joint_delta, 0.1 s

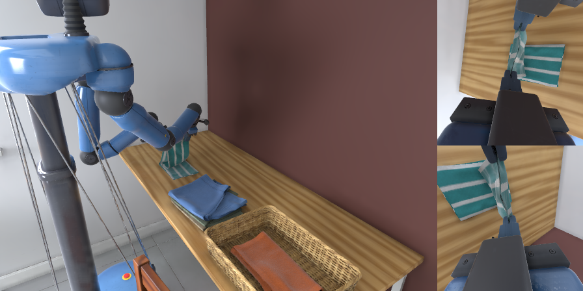R joints -39 42 62 23 -84 -138, 538 266 177, 1 50 -86, 3 86 50, 3. L joints -10 -14 137 -31 -94 -9, 418 270 182, 48 43 -76, -2 -86 -50, 2. Torso joints 690. Base. Camera -108 -1175 805, 47 79 -39, 86 -51 0

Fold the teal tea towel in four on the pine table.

R512476521504498489498 L462494480484505541498 B500500500
